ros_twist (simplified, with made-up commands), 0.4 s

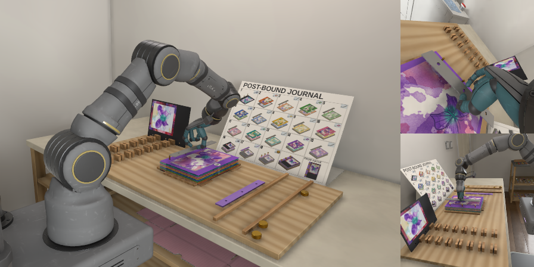R 530 94 902, 2 -1 -100, -3 100 -1, 8, tips 15 23 92, 16 54 92, 5 32 56. Base. Camera -270 -573 1254, 75 60 -28, 64 -77 5

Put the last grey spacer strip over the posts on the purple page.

twist: {linear: {x: -0.005, y: 0.037, z: -0.009}, angular: {x: 0.01, y: 0.02, z: 0.00}}
gripper: {position: 0.000}
thumb: {thumb_x: 0.000, thumb_y: 0.000, thumb_z: 0.000}
index: {index_x: 0.000, index_y: 0.000, index_z: 0.000}
middle: {middle_x: 0.000, middle_y: 0.000, middle_z: 0.000}
cmd_vel: {linear: {x: 0.000, y: 0.000}, angular: {z: 0.000}}
